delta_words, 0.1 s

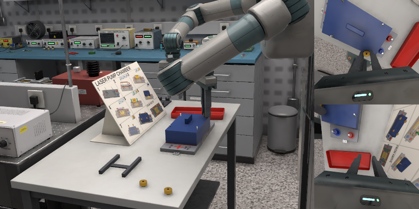R 56 512 1787, 0 100 0, -95 1 31, 42. L 179 539 1591, 0 100 0, -25 0 97, 24. Base. Camera 633, -2 29 96, 100 5 0

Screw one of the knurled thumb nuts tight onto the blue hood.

R right 0 tipaway 0 L down 2 cw 38 close 9 B500500500
